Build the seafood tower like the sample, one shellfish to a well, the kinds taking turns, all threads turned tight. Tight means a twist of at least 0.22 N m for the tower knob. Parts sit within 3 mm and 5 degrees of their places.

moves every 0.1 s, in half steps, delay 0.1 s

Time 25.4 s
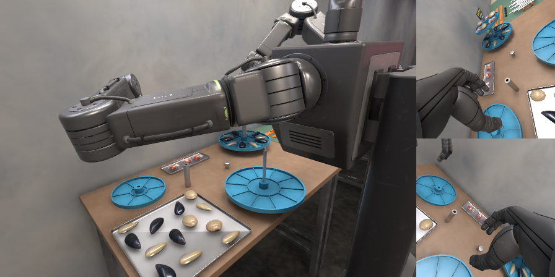C521 R518553456500600500430500572046t513510604i520568605m505568605r492534555l482533550e585472481 L451562439500600500470500405050t512492604i518430606m503430605r490429602l477427592e454526344

hold
hold
hold
hold
L504498498
L506498499
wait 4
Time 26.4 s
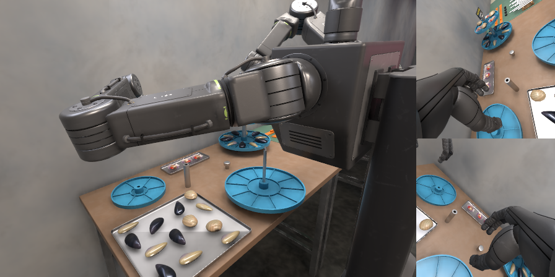C521 R518553456500600500430500572046t513510604i520568605m505568605r492534555l482533550e585472481 L452563439500600500470500405050t512492604i518430606m503430605r490429602l477427592e454526344

Lt500501500i500499500
Lt500505501i501494501m500496501r500507499l500502500
Lt500512500i501488500m501490500r501526488l502518499
Lt500516499i502484499m501484500r501534471l505534486
Lt501514498i501490498m502485499r502528462l505537466
Li501493498r501512466l502522463
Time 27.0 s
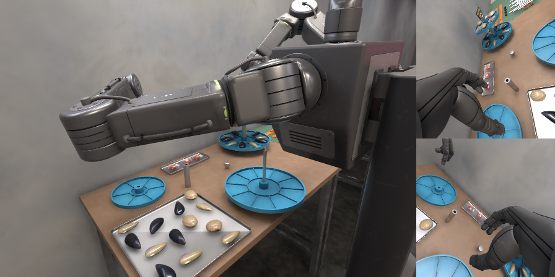C521 R518553456500600500430500572046t513510604i520568605m505568605r492534555l482533550e585472481 L452563439500600500470500405071t512503605i519418606m504420606r490454590l480447590e454526344

Lr500503482l500505473
Lt500501500r500500493l500499491
Rm500501500 Li500501500m500501500r500500498l501499496
R509492505500498500500t500499500i500502500m500502500 L501508493500502500500t500494501i500511501m500507500
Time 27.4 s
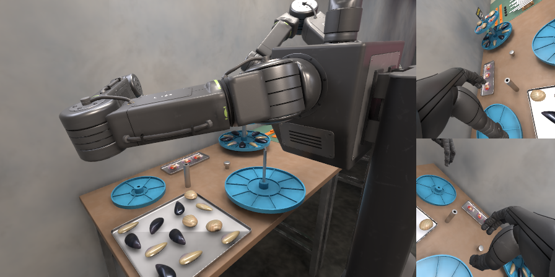C521 R518553456500600500430500572046t513510604i520568605m505568605r492534555l482533550e585472481 L452563439500600500470500405081t513511603i520411604m506411605r491466557l481468552e454526344

R520478514500496500500 L496522479500506500500t500488501i500516501m500512500
R536460529500490500500 L489546460500514500500t500487501i500515501m500512500
R551440545500486500500t500499500 L483570439502520501500i500506500m500512500
R561430552500482500500 L477590424502524501500t500495499i500505500m500507500
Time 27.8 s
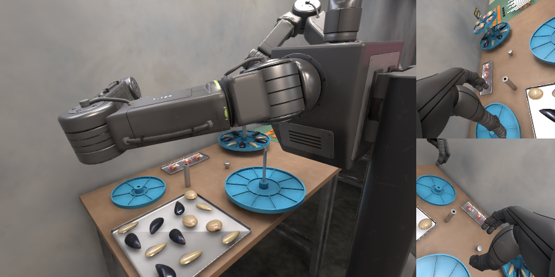C521 R520550457500600500429500570048t513509604i520570605m505570605r492534555l482533550e590471482 L451566437500600500468500405065t513501605i520426605m505421605r491466556l482468551e454527342

R564428555500482500500 L473604413502526501500t500496498i500504500m500505500
R559434548500484500500 L472612408499528502500t500501500i500502500m500501500
R548446539500488500500 L471614406499530502500t500490500i500507500m500507499r500500498l500499499
R533462527 L469616405499530502500t500497500i500501500m500503500r500500499l500500499
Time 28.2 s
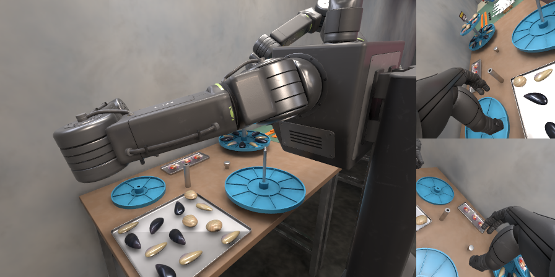C521 R529540466500600500423500563049t513509604i520570605m505570605r492534555l482533550e611472485 L447581424500600501455501411052t513495604i520431605m505429605r491466556l482468551e456531334

L468616404500530500500t500497500
R508490506 L468616404500530500500t500499500r500500501e511526483
L469614405500530500500t500499500
L471610406499530502500
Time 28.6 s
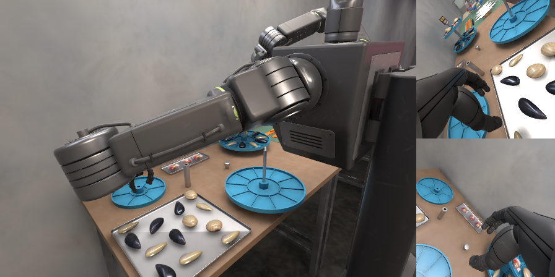C521 R532535469500600500421500561049t513509604i520570605m505570605r492534555l482533550e619473485 L442599410500600500441500419046t513491605i520432605m505432605r491466555l482467550e459536329

L474604412499528502500
L477590424499524502500
L481574438499518502500
L489552457499512502500
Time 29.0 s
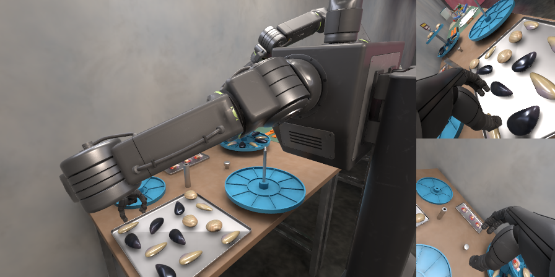C521 R532535469500600500421500561049t513509604i520570605m505570605r492534555l482533550e619474485 L437616396500600500430500429045t513490605i520432605m505432605r491466556l482467550e460541329

L495530475
hold
hold
hold
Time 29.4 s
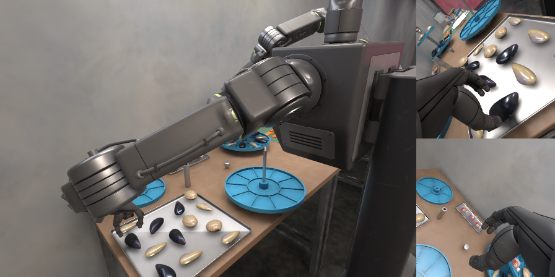C521 R532535469500600500421500561049t513509604i520570605m505570605r492534555l482533550e619474485 L435622390500600500426500432045t513490605i520432605m505432605r491466556l482467550e461544330

L503500500
L503518500
L501536498
L501548498
L501548498
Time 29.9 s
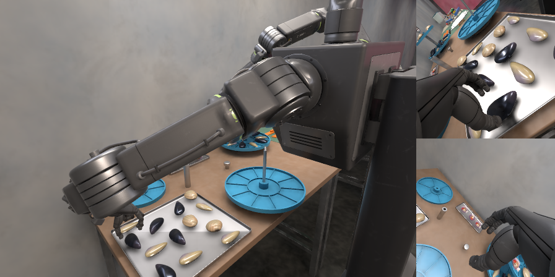C521 R532535469500600500421500561049t513509604i520570605m505570605r492534555l482533550e619474485 L435625390500600500426500432045t513490605i520432605m505432605r491466556l482467550e461545331

L504538501
L507524504502500501500
L507512504
L506506502t500497500i500503500m500503500
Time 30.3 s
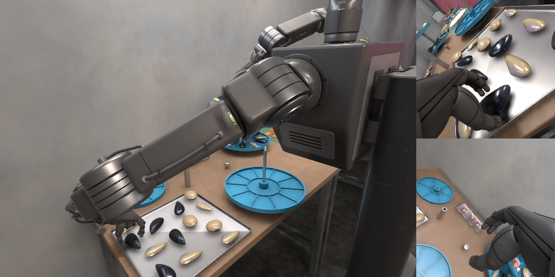C521 R532535469500600500421500561049t513509604i520570605m505570605r492534555l482533550e619473485 L435632391500600500426500432045t513490605i520432605m505432605r491466556l482467550e462549335

L504504501t500495500i500505500m500505500
hold
L502502501t500495500i500505500m500505500
L502502501t499500500i500505500m500505500
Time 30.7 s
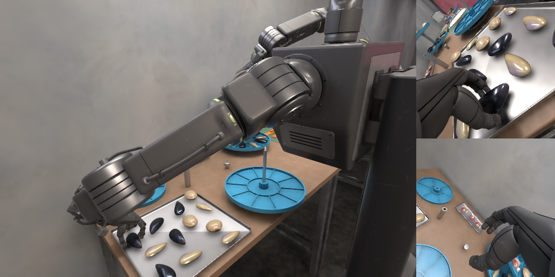C521 R532535469500600500421500561049t513509604i520570605m505570605r492534555l482533550e619473485 L436633391500600500426500432038t513486605i520436605m505436605r491466556l482467550e462550335

L503500500i500505500m500499500
L503498500i500505500
L503498500i500505500m500498500
Lt501494499i500501499m500504499
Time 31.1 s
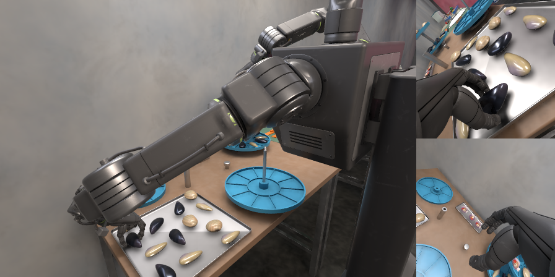C521 R532535469500600500421500561049t513509604i520570605m505570605r492534555l482533550e619474485 L436633391500600500426500432036t512487605i520441605m505437605r491466556l482467550e463550335

L503494500t501489498i500502499m500506499r500500498l500499498
L503486500m500506499l501500498
L506470502500498500500i499505499r500500497l501500498
L513454506500494500500l501500498e492468475
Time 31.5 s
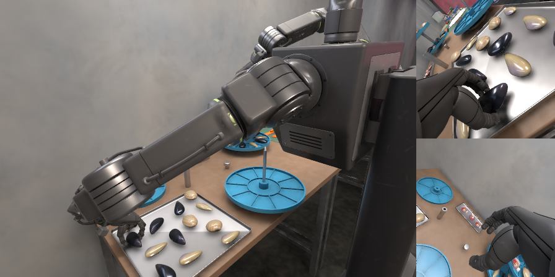C521 R532535469500600500421500561049t513509604i520570605m505570605r492534555l482533550e619474485 L436632391500600500426500432033t513485604i520441605m506438605r491466554l482467548e462550335

L533436519500488500500m500505499r500500498
L557426534500480500500t501491499r500500498l500500498
L585428551500472500500t501490499i500505499r500500498l500500498
L607438565501466498500t501489499i500506499m499506499r500500498
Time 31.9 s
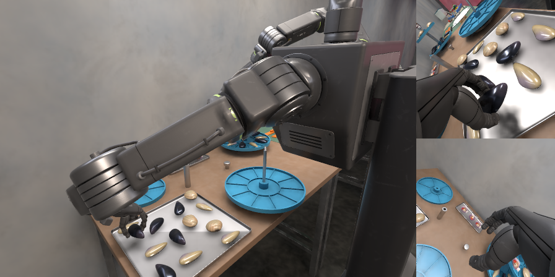C521 R532535469500600500421500561049t513509604i520570605m505570605r492534555l482533550e619473485 L439624393499600500430499429032t513485604i520441605m506439605r492467552l482467546e461544329

L621452573501464498500t501488498m499506498r500500498l500499498
L629462579501462498500r500499498
L632474582501462498500e494496511
L633480583501462498500
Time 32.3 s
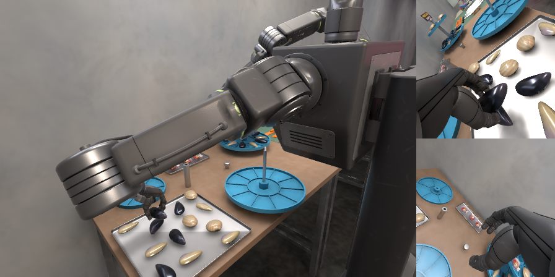C521 R532535469500600500421500561049t513509604i520570605m505570605r492534555l482533550e619473485 L456616404499600499444499417032t513485604i520442605m505439605r492466549l482466544e462539324

L635486584503464497500
L635490584504464498500r500499499l500499499
L635492584504462498500
L633496583503462500500
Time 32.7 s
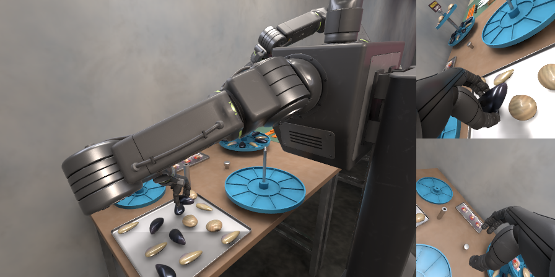C521 R532535469500600500421500561049t513509604i520570605m505570605r492534555l482533550e619473485 L476614417499600499461499408032t513484604i520442605m505439605r492466548l482466543e461542329

L632498585503460500500
L631498586503460500500
L629502585503460500500r500499499
L628506581503462500500
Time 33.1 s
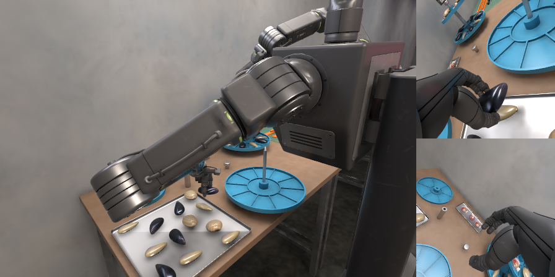C521 R532535469500600500421500561049t513509604i520570605m505570605r492534555l482533550e619473485 L496614430500600499480499402032t513484604i520442605m505439605r492465548l482465543e464555340

L619510576503464500500
L606516566503468500500
L580522550502476501500
L557524534502482501500
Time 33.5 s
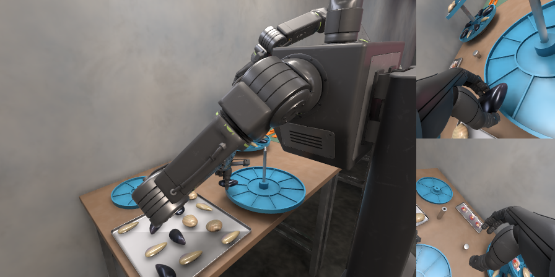C521 R532535469500600500421500561049t513509604i520570605m505570605r492534555l482533550e619473485 L515616443500600500499500400032t513484604i520442605m505439605r492464547l482465543e476570354

L533520517
hold
L507504501
hold
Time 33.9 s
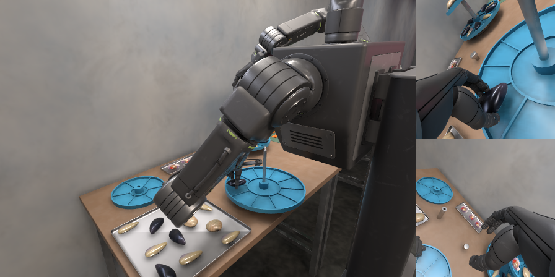C521 R533535469500600500421500561049t513509604i520570605m505570605r492534555l482533550e619473485 L522619447500600500507500400032t513484604i520442605m505439605r492464547l482465543e483576360

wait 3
L500500497
L497500497
hold
hold
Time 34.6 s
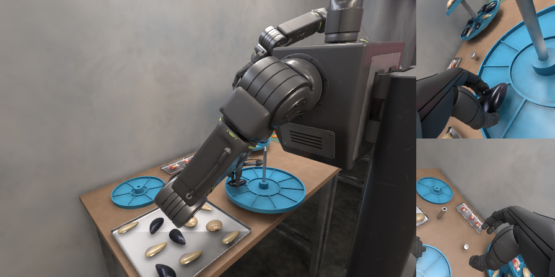C521 R533535469500600500421500561049t513509604i520570605m505570605r492534555l482533550e619473485 L522620447500600500507500400032t513484604i520442605m505439605r492464547l482465543e483576360

hold
hold
L498508496
L498516496t500491499i499505499m500504499
L498520496t500497500i500502500m500502500
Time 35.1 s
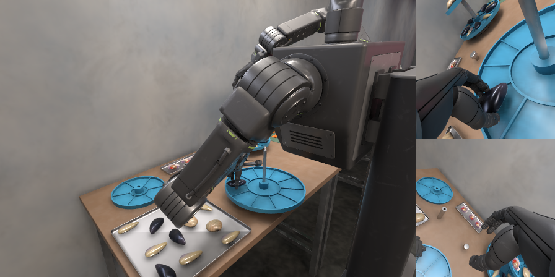C521 R533535469500600500421500561049t513509604i520570605m505570605r492534555l482533550e619473485 L522620447500600500507500400032t513484604i520442605m505439605r492464547l482465543e483576360

L500516497t500501500i500499500m500499500
L500510497t500501500e499498502
Lt500501500i500498500m500498500e497496503
L500502497500498500500t500502500i500497500m500497500
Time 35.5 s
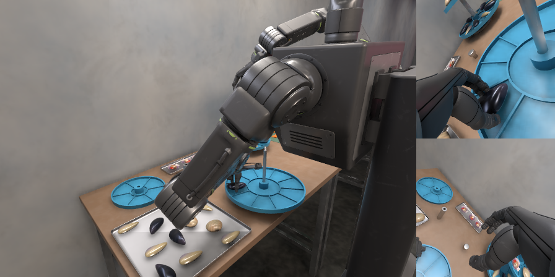C521 R533535469500600500421500561049t513509604i520570605m505570605r492534555l482533550e619473485 L521623447500600500507500400035t513487605i520440605m505438605r492464547l482465543e484576359

L501498498t500503500i500496500m500497500
L501494498t500502500i500495500r500500501l500500501
L500488497t500500499i500496500r500501503l500501503
L495472496t500499500m500499500
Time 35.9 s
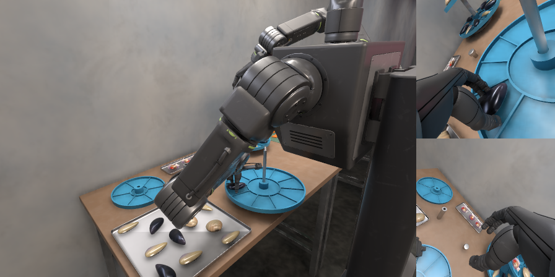C521 R533535469500600500421500561049t513509604i520570605m505570605r492534555l482533550e619473485 L521623447500600500508500400041t513489605i520436605m505435605r492464547l482465543e483576359

L486456491500498500500r500502505l501502504
L466442482500494500500r500500503l500500503
L440440472500490500500t500499500r500500503
L411448461500486500500r500500503l500500502
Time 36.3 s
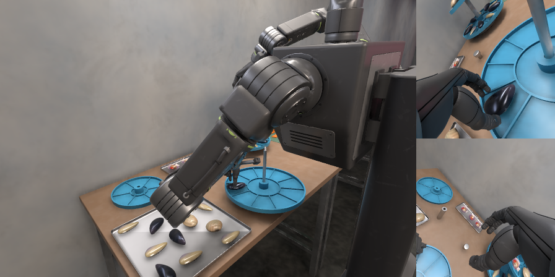C521 R533535469500600500421500561049t513509604i520570605m505570605r492534555l482533550e619473485 L519616446500600500510500400041t513488605i520434605m505434605r492466552l482467547e481574359

L387460452500484500500r500500502e442448432
L372476445500482500500e444442420
L365488441500480500500r500500501l500500501e450438415
L363500440500480500500e459440415
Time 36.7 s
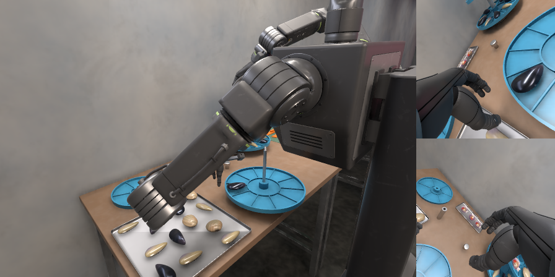C521 R532535469500600500421500561049t513509604i520570605m505570605r492534555l482533550e619473485 L502611439500600500518500402041t513487605i520434605m505434605r492466555l482467549e473567349

L360508440500480500500
L360514440500480500500
L362516439500480500500
L363520440500480500500
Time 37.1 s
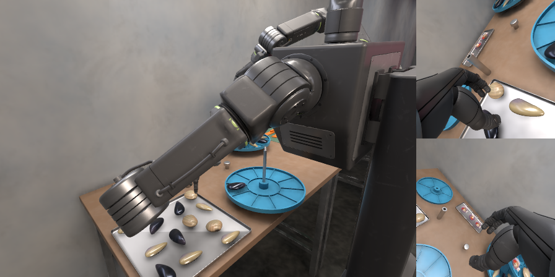C521 R532535469500600500421500561049t513509604i520570605m505570605r492534555l482533550e619473485 L480612430500600500528500404041t513487605i520434605m505434605r492466555l482467550e467558336

L363524440499480502500
L362526441499480502500
L362528441500480503500
L365528441502480501500
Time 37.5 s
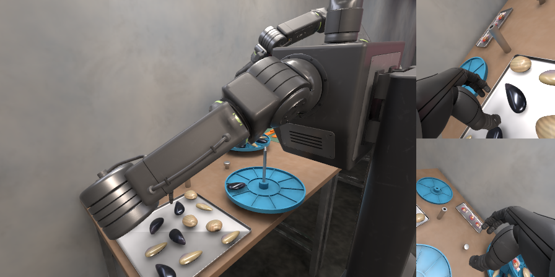C521 R532535469500600500421500561049t513509604i520570605m505570605r492534555l482533550e619473485 L459616420500600500538500408041t513487605i520434605m505434605r492466555l482467550e466551327

L365530441502480501500
L372530445500480500500
L381528449499482502500e492484504
L400524457499484502500
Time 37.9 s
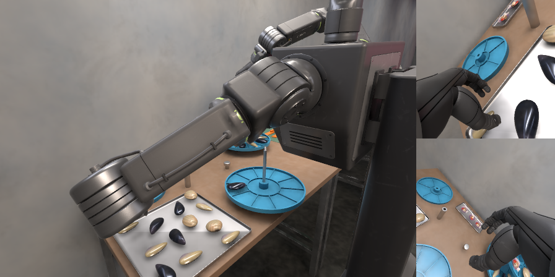C521 R532535469500600500421500561049t513509604i520570605m505570605r492534555l482533550e619473485 L438621412501600500548500412041t513487605i520434605m505434605r492466555l482467550e465547324

L423518465500488503500
L451510478
L475504487
hold
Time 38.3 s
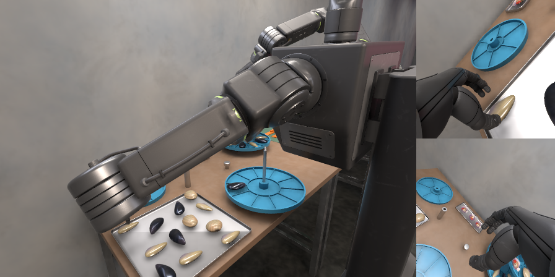C521 R532535469500600500421500561049t513509604i520570605m505570605r492534555l482533550e619473485 L426624406500600500553500415041t513487605i520434605m505434605r492466555l482467550e464546325

hold
hold
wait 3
L506498502
hold
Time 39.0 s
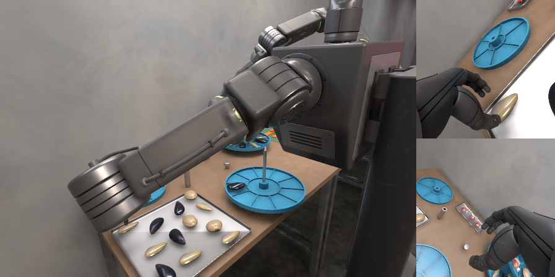C521 R532535469500600500421500561049t513509604i520570605m505570605r492534555l482533550e619473485 L425624406500600500553500415041t513487605i520434605m505434605r492466555l482467550e464546325

hold
hold
hold
L504512498500502500500
L504526498
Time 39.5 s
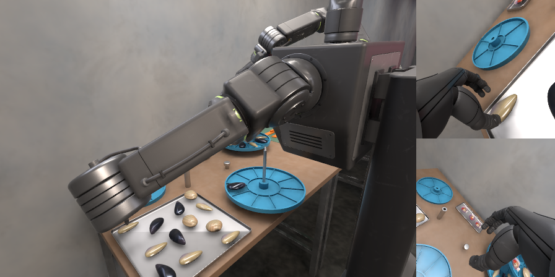C521 R532535469500600500421500561049t513509604i520570605m505570605r492534555l482533550e619473485 L425624406500600500553500415041t513487605i520434605m505434605r492466555l482467550e464546325

L504536498
L503536497500502500500
L506530492
L510528485
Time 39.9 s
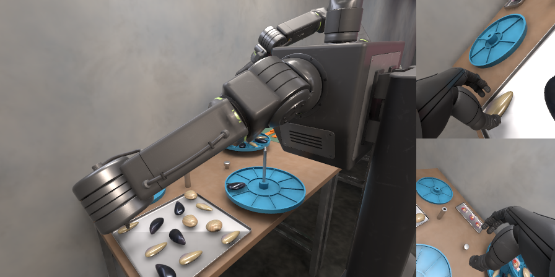C521 R532535469500600500421500561049t513509604i520570605m505570605r492534555l482533550e619473485 L425628406500600500552500415041t513487605i520434605m505434605r492466555l482467550e464548327

L513526485
L510524485t500497500i500503500m500503500
L508518491t500495500i500505500m500505500
Li500505500
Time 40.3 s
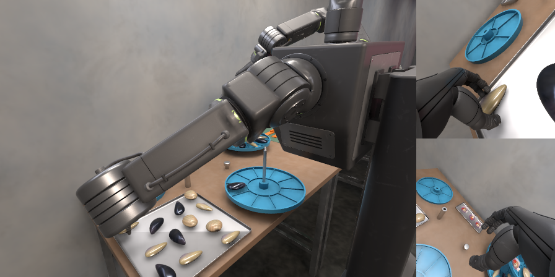C521 R532535469500600500421500561049t513509604i520570605m505570605r492534555l482533550e619473485 L427633404500600501552501415040t513487605i520434605m505435605r492466555l482467550e465550326

L504506498t500496500i500505500m500504500
L501504498t500499500i500501500m500499500
L501502498t500496500i499501500m500501500r500500499l501500499
Lr500500498l501500498
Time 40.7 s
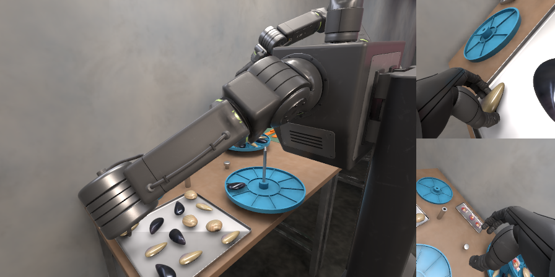C521 R532535469500600500421500561049t513509604i520570605m505570605r492534555l482533550e619473485 L427634404500600501552501415032t513484605i520439606m505439605r492466555l482467550e466550326

Lt500495499i500503499m500502500
Lm500503500r500500498l500500498
L501498498
L504490498
L507476498
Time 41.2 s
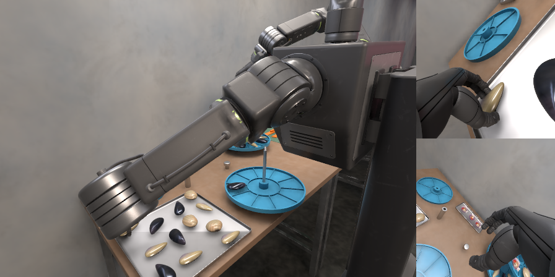C521 R532535469500600500421500561049t513509604i520570605m505570605r492534555l482533550e619473485 L427634404500600501552501415031t513483604i520439605m505439605r492466553l482467547e466550326

L516458500498502499500
L538440498500504500500
L567430498500508500500
L599432496500512500500
